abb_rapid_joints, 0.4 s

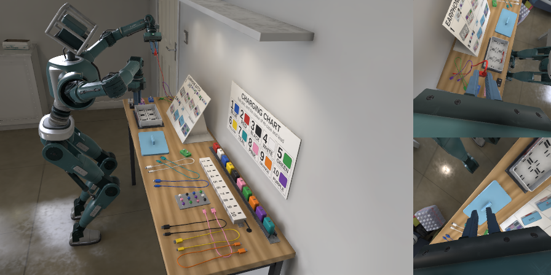R joints 126 54 -103 125 -64 92 -76, 336 -196 239, -1 -1 -100, 57 82 -1, 19. L joints 118 51 -93 63 -51 100 -62, 518 296 374, 6 -54 -84, -100 -8 -2, 16. Torso joints 305. Base. Camera 158 -1769 910, 30 82 -49, 95 -31 6
T_ROB_R: MoveAbsJ [125.7,54.0,-103.5,125.3,-63.9,91.7,-76.1], vmax, fine, tool0;
T_ROB_R: g_MoveTo 19.1;
T_ROB_L: MoveAbsJ [118.3,50.5,-93.1,63.3,-50.7,100.4,-61.8], vmax, fine, tool0;
T_ROB_L: g_MoveTo 15.7;
Set_torso [305.4];
Set_base [0.0,0.0,0.0];

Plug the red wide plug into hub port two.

T_ROB_L: MoveAbsJ [126.7,61.0,-85.6,73.5,-46.6,88.5,-34.4], vmax, fine, tool0;
T_ROB_L: g_MoveTo 0.4;
Set_base [-0.1,-0.2,0.0];
